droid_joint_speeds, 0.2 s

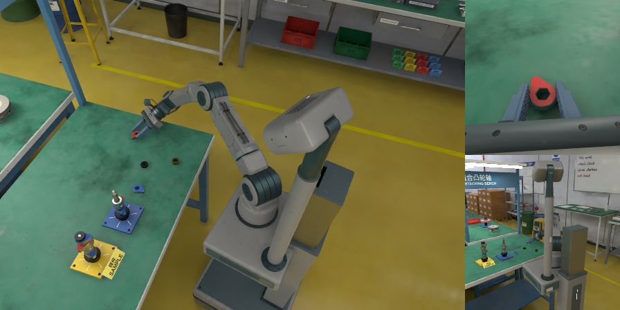R joints 34 67 13 69 57 60 55, 724 -120 21, 42 74 -53, 87 -50 -1, 36. Torso joints 542. Base. Camera -97 639 1221, 25 -57 -79, -88 -46 6

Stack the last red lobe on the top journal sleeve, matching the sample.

[-0.01, -0.29, 0.01, 0.18, -0.03, 0.06, 0.13, 0.76, 0.000, 0.000, 0.000, 0.00]
